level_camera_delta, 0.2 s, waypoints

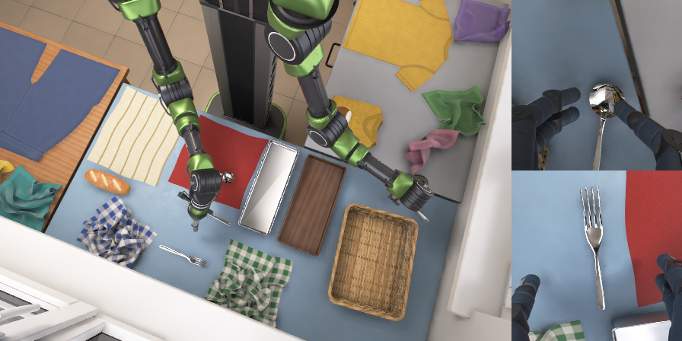R -174 1201 134, 0 100 -1, 45 1 89, 126, tips 0 -72 146, 12 71 147, -12 72 147. L 554 1226 208, 0 100 0, 73 0 69, 36, tips 0 27 145, 12 -26 147, -12 -26 147. Base. Camera 1268, 1 97 23, 100 -1 0

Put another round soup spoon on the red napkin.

R501506500500500500493t500503500i500501500m500499500 L500500500500500500499t500499500i500500500m500500500 B500500500
